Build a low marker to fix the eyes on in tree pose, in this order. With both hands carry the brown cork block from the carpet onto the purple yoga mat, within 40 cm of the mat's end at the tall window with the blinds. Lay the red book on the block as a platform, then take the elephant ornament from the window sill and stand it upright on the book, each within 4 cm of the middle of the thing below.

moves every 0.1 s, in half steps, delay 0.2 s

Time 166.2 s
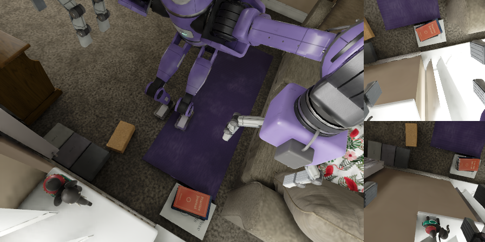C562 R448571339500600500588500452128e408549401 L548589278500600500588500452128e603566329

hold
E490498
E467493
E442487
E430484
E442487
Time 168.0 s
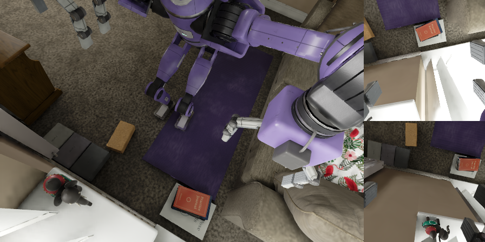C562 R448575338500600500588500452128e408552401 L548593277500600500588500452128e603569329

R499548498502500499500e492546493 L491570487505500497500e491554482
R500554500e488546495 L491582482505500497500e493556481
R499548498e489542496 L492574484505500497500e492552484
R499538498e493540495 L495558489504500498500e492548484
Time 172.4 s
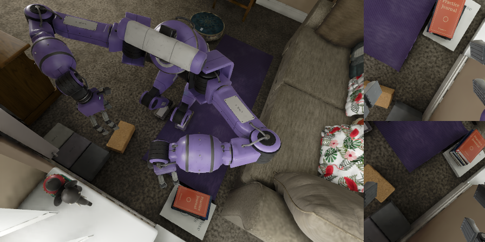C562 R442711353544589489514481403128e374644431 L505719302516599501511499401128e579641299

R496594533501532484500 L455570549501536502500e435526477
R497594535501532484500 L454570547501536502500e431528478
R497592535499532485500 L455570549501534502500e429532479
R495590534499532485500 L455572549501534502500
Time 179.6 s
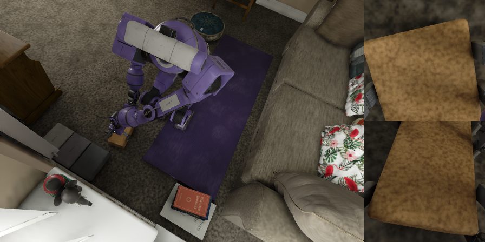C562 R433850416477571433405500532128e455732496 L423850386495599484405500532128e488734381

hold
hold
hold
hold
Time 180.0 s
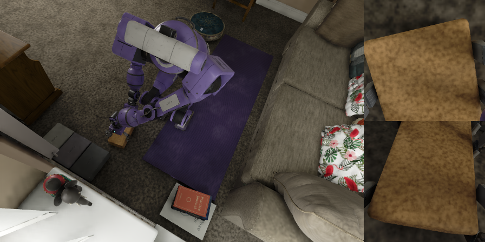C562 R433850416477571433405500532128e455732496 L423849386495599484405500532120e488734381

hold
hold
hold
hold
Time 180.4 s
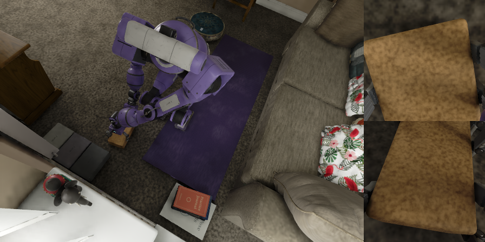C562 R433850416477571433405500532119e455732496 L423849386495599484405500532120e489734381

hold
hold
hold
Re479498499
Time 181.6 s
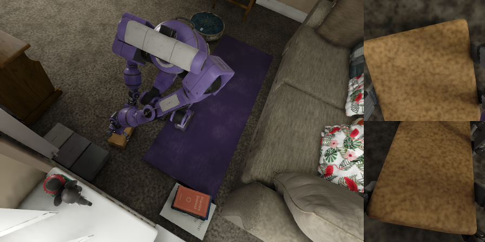C562 R433850416477571433405500532119e442731494 L423849386495599484405501532120e489734380

R522446476500488500500 L530448476500490500500
R530442467497484499500 L546442466498486501500
R540454455497480499500e521492514 L563454455498480501500
R550474444497476499500e502506495 L578474446500476500500
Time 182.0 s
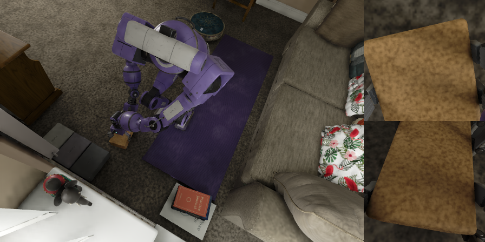C562 R438840411483572432403500524119e445726500 L430839380497599484403501524120e500738360

R556486437497472499500 L586488439500474500500
R557492436497472499500 L587496441500472500500e582506437
R556494434497472499500 L588498443500472500500
R558494433497472499500 L588498443500472500500
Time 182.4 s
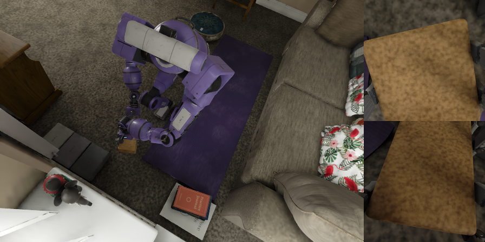C562 R450837399497572430400500504119e438728495 L448836367500598483400500504120e518741343

R561496438497470499500 L590500448500472500500
R564496441496470497500 L593500454500470500500
R569496446496470497500 L597498461500472500500
R573496448496472497500 L598498467500472500500
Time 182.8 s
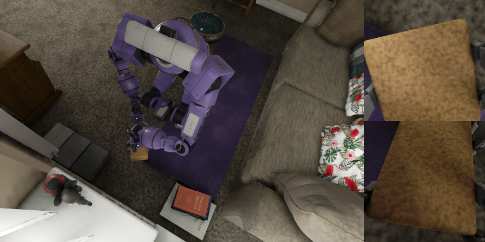C562 R463836386513572432402500482119e423733479 L469835355504599483402500482120e538741334

R574496452496472497500 L598500473500472500500e587486481
R576496451496470497500 L599500475500472500500
R578496450496470497500 L600498477500472500500
R581496451496470497500 L599498480500472500500
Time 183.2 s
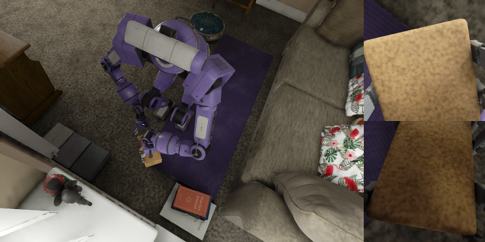C562 R479836376527572436408500461119e416738460 L492835347507598484408500460120e558738330

R579496452496472497500 L598500480500472500500
R578496450496472497500 L598500480500472500500
R580496449496472497500 L598498478500472500500
R579496452498472496500 L598500478500472500500e572460497
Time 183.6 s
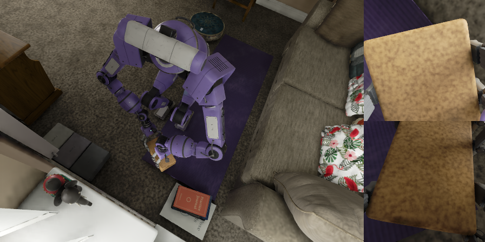C562 R497836367541572444419500441119e414742438 L515835341511598486419501441120e578732329

R581496457498472496500 L599500484500472500500
R583496461498472496500 L601498488500472500500
R587496468498472496500 L602500494500474500500
R590496471498474496500 L602500498498474501500
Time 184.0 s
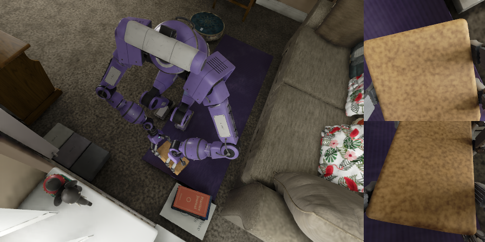C562 R517836357554572456437500423119e418743413 L541835336514598490437501423120e595722329

R593496476498474496500 L605500504498474501500
R593496476498474496500 L603500505500474500500
R593496476498474496500 L601500506500474500500
R594498478498474496500 L601502506500474500500e539458512
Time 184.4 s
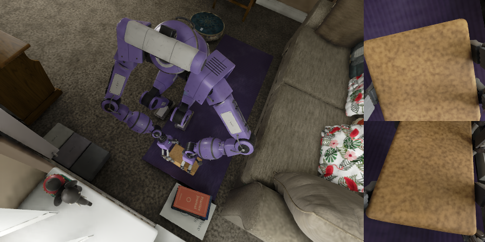C562 R535836352561572466452500412119e432741390 L562834337515598492452501412120e609711333

R592510479498474496500 L599514506500474500500e530468512
R587526481499476498500 L595528506499476498500e522486518
R569540486499482498500 L574544505499482498500e511508521
R547550490499488498500 L549554505499488498500
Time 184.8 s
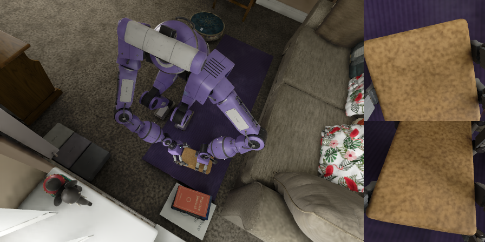C562 R555839347567571480471500404119e454737374 L585837338517599496471501404120e617704336

R524542495499494498500 L526548503
R511526499500498500500 L512534501500498500500
R503512501 L503518501
R500502500
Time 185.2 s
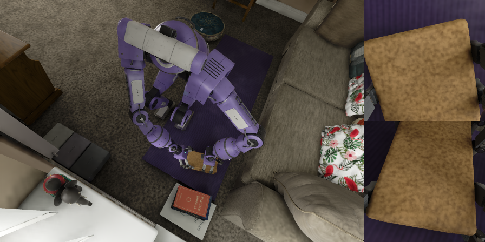C562 R562848346569571484477501403119e470739378 L593847338516599497477501403120e616709340

L500502500
hold
R502498499499500498510 L500502500499500498510
hold
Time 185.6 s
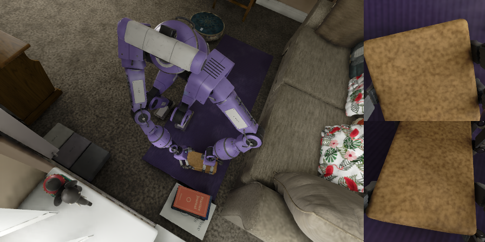C562 R562849346568571484477500403119e471740378 L593848339516599497477501403120e616709340

R500498500
hold
hold
hold
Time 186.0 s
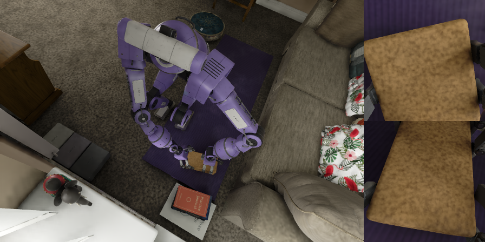C562 R562848346569571484477500403128e470740378 L593848339516599496477500403127e616710340

hold
hold
L500498500
R494490501 L500488500
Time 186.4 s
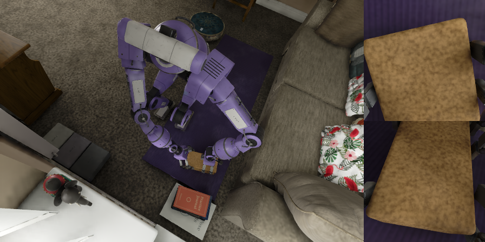C562 R562849346569571484477500403128e470740378 L593848339517599496477500403128e616710340

R486478503 L497472499
R478464504 L496454500
R470452508 L492440502
R468448507 L492436502
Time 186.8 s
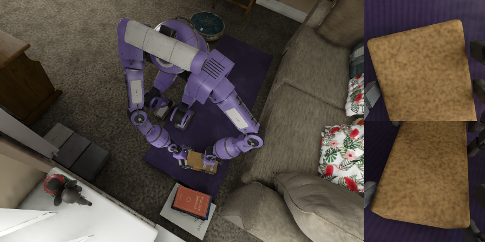C562 R559844347569571483477500403128e463738375 L592842339517598496477500403128e618705339

R470450506 L492440502
R479462506 L495454503
R485476505 L496468502
R493488504 L500484500
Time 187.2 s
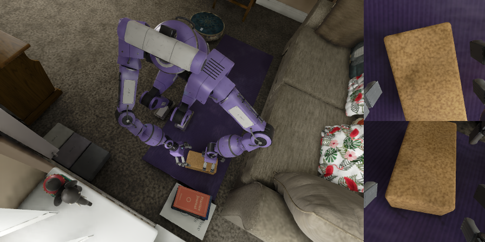C562 R552833348569571483476500403128e449732369 L590829339517598496477500403128e621695336

hold
hold
hold
hold
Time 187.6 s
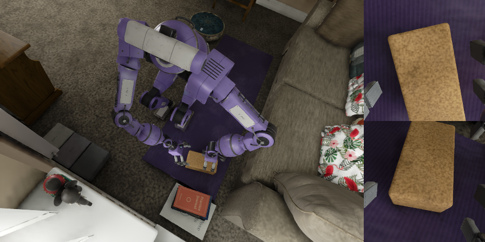C562 R551832349569571484477500403128e448731369 L590827339517598496477500403128e621693335

R489484496495500498500 L497496495494502501460
R476466492488500495500 L492490488487502504460
R462444486483502493500 L488484481481502507460
R451428482476504492500 L487482478476504510500
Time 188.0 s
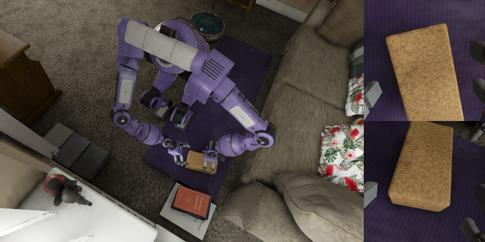C562 R549828348570569481477497403128e442731370 L589826338515598491476495403128e622692336

R443420479472504489500e401506565 L485484474472504512460
R440416478471502487500 L484486472470504512460
R440414478471502487500 L483488470470504511464e512508523
R441414480471502487500 L482492473470504511500e511514526
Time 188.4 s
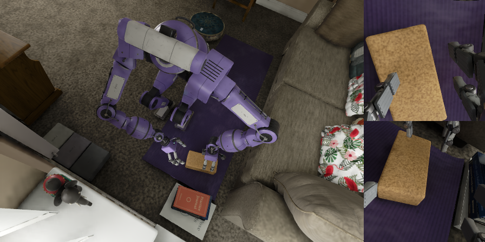C562 R537811343574559467474479406128e422730381 L586822332507596472475474407063e626692341

R440416483472500489500 L482494473470504512500e513520536
R437416482473498491500 L484494472472504512500
R437414482473496491500 L484496472471504510500
R438414484476496492500 L484498472470504511500
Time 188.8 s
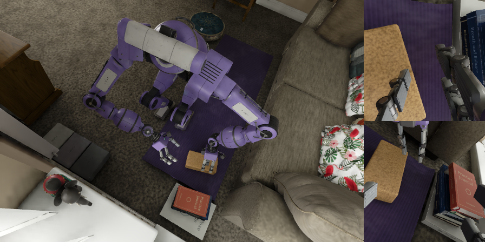C562 R523792339577545456472462412128e405726395 L582820326498587451475452416046e628695348

R440416483477494494500 L485498474470504512500
R440416483476492496500 L484500472470504512500
R438414484478490500500 L484500472470504511500
R438416484480490501500 L485500474470504511500
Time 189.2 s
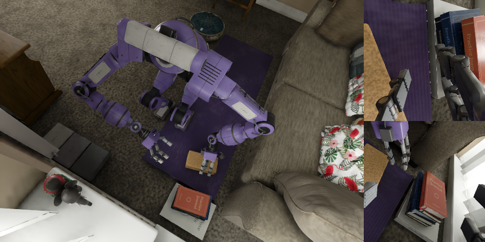C562 R510773336581534452474448419128e393718405 L578820319489573433478432430046e629703357

R438416484480488501500 L485502474470504511500e487540529
R439416486479484504500 L484502472470504512500
R439416486481484507500 L482502473472504512500
R441416485484484508500e466426508 L483502475471504510500
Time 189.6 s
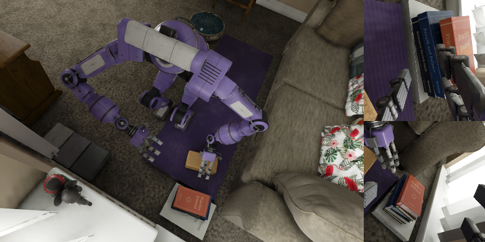C562 R496754332585529456484435426128e384705410 L575820313481555419483416448046e626712363

R440418483485482510500e470424504 L482502473470504511500
R440418483484482512500e476426505 L485504474472504512500
R445420483485482514500e481430503 L485504474474504511500
R452426484487484513500e485434501 L487504478476504510500
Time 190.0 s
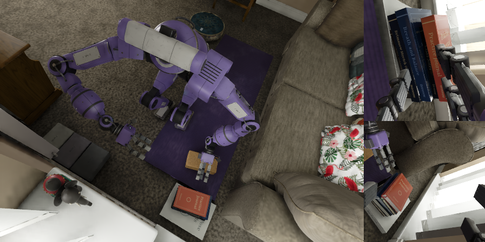C562 R482736329587532463499425433128e377688412 L571821307474533409489406468046e620722367

R462446487492488511500 L489502483481502507500
R476466492495492507500 L493500490487500504500
R488484495 L497500495
hold
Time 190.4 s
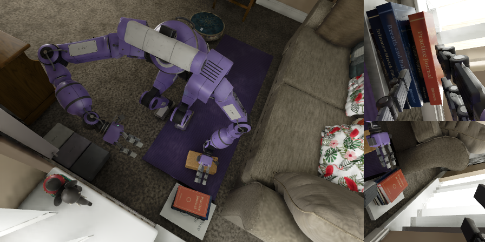C562 R474723326588537469512421439128e374676412 L569821303471517406495402483046e613730368

hold
hold
L490502489498500501500
L480504479
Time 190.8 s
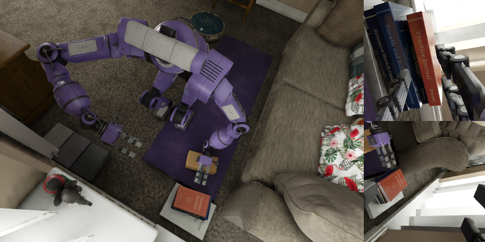C562 R473722326588537469512421440128e374676412 L569821303471517406495401484046e612731368

L474506470496500502500
L476506470496500502500
L479504470
L487502473
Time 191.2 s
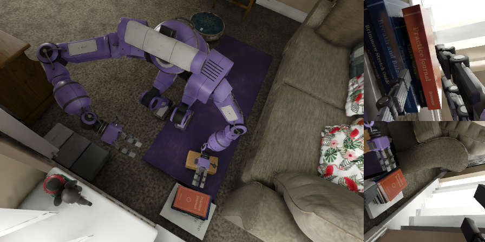C562 R473722326588537469512421440128e374676412 L563823297470514406496401486046e608734366

L489500474
L492500475
L495500476
L494500479
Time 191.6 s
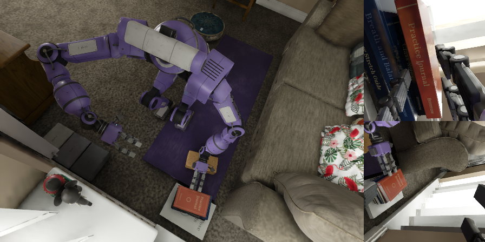C562 R473722326588537469512421440128e374676412 L561823292470514406496401486046e606735363

L494500483
L495500485
hold
hold
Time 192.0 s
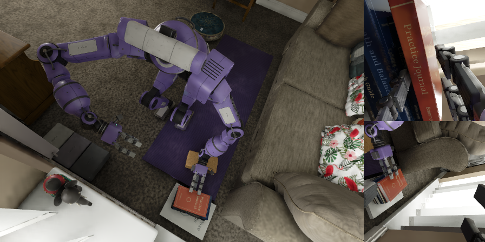C562 R473722326588537469512421440128e374676412 L560823287470514406496401486046e604735362

hold
L499500498498500501466
hold
hold
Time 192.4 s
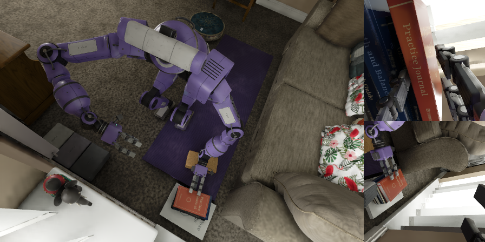C562 R473722326588537469512421440128e374676412 L560823287470514406496401487046e604735361

hold
hold
L500498500500500500500
hold
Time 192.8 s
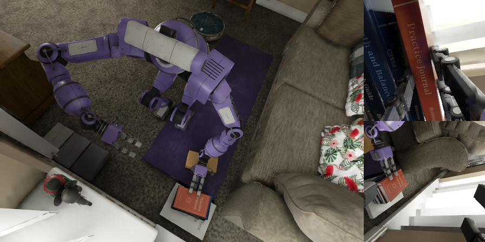C562 R473722326588537469512421440128e374676412 L560823287470514406496401487031e604736361

hold
L502480504
L504460512
R501498502 L512454532
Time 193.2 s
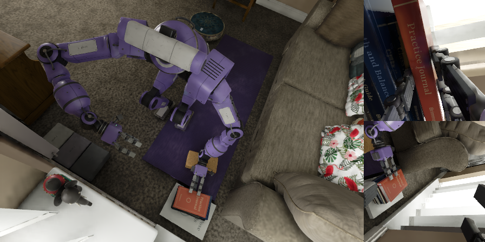C562 R473723326588537469512421440128e374676412 L560821287470514405496401487030e606734361

L519456551496500502500
L528478578496498502500
L531498594498498501500e518496540
L535510601498498501500
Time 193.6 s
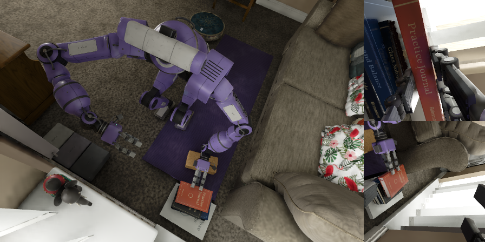C562 R474722326588537469512421440128e374676412 L564814299471516406496401485030e615727366

L534510599498498501500
R500500500 L535512601500496500500
L535510601
L535510601499498498500
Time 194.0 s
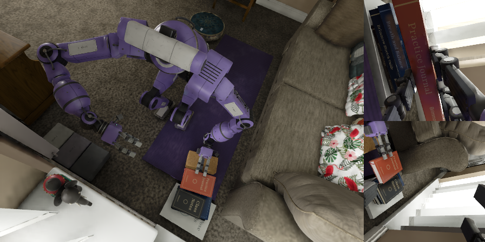C562 R474722326588537469512421440128e374676412 L572816321473517405496402483030e618727377

L535510601500498500500
L535512597500496500500
L533514593
L528520582500498500500
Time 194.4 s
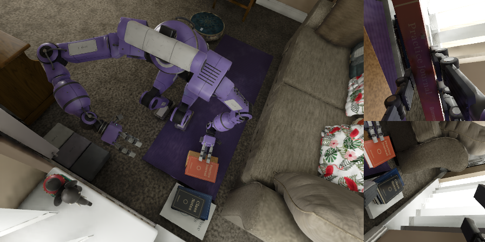C562 R474722326588537469512421440128e374676412 L580819344475519405495402482030e618728390

L523524569500498500500
L515524548
L509522531498498501500
L504512513
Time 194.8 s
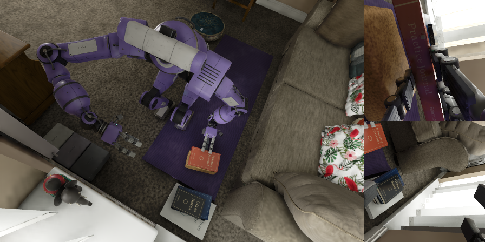C562 R474722326588537469512421440128e374676412 L585824360476520405495402481030e613731399

L502502504
hold
hold
L500506500496500500500
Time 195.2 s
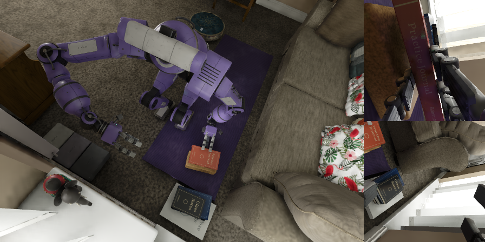C562 R474722326588537469512421440128e374676412 L585826362477520405496402480030e612733401

L501516502494500501500
L500522500492500502500
L500522500494498501500
L498518501496498500500
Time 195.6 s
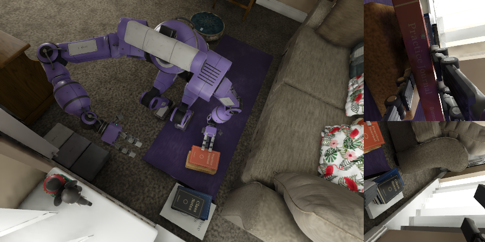C562 R474722326588537469512421440128e374676412 L586830362476517404496401483030e606737402

L498514501
L500508500496500502500
hold
hold
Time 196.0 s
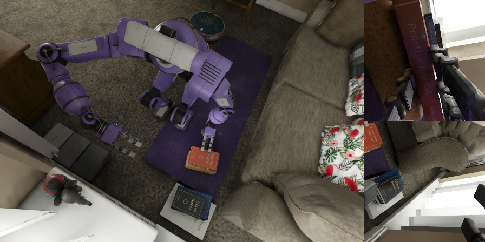C562 R474722326588537469512421440128e374676412 L586833362477515404496401485030e599742403

hold
L500500500500500500540
L500500500500500500540
L501498502500500500540
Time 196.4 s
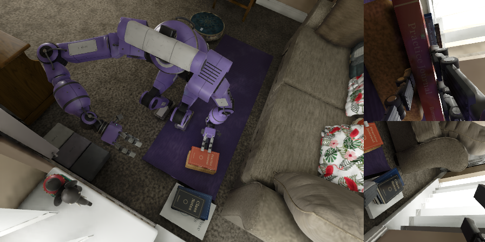C562 R474722326588537469512421440128e374676412 L586834362477515404496401485030e599742403

L501498502500500500540
L500500500500500500540
L500500500500500500540
L500498500500500500540
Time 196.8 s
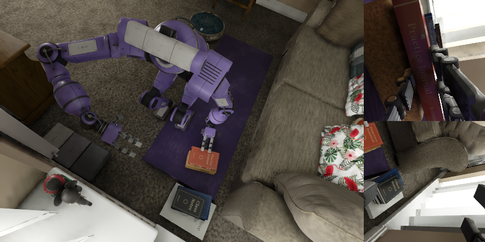C562 R474722326588537469512421440128e374676412 L586834362477516404496401485030e599742403

L500498500500500500540
L501500502500500500540
L501500502500500500540
L500500500500500500524
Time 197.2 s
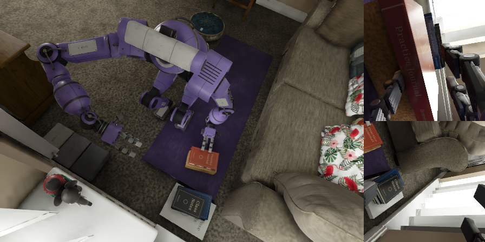C562 R474722326588537469512421440128e374676412 L586833362477515404496401485081e599742403

L500500500
hold
hold
hold
